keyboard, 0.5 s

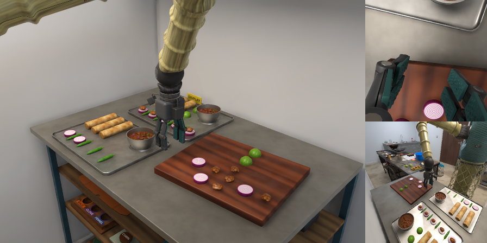R -41 547 1001, -1 100 0, 77 0 64, 61. Base. Camera 639, 0 43 90, 100 0 0

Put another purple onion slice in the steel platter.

> d82 f18 s35 e1
